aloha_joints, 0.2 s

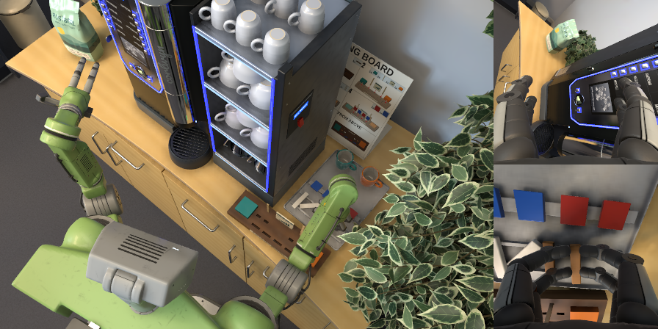R joints 6 11 56 46 121 147 -148, 575 -250 16, 0 0 -100, -13 -99 0, 10, tips 18 -14 130, 18 13 130, -18 13 130, -18 -14 131. L joints 49 12 76 87 137 145 -89, 443 524 440, 74 50 -44, 60 -20 78, 126, tips 18 74 147, 18 -74 147, -18 -74 147, -18 74 147. Torso joints 649. Base. Camera -19 -275 1493, 39 23 -89, 47 -88 -2
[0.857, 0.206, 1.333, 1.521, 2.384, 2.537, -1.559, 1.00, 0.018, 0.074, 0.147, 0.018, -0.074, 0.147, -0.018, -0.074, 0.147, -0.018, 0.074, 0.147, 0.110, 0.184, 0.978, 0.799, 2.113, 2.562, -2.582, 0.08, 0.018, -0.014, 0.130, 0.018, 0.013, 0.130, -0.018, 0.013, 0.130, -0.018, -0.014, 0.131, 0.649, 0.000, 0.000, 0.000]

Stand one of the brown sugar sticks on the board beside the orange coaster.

[0.860, 0.206, 1.334, 1.521, 2.385, 2.539, -1.560, 1.00, 0.018, 0.074, 0.147, 0.018, -0.074, 0.147, -0.018, -0.074, 0.147, -0.018, 0.074, 0.147, 0.112, 0.136, 1.053, 0.822, 2.092, 2.597, -2.610, 0.00, 0.018, -0.011, 0.128, 0.018, 0.008, 0.127, -0.018, 0.009, 0.127, -0.018, -0.008, 0.127, 0.649, 0.000, 0.000, 0.000]
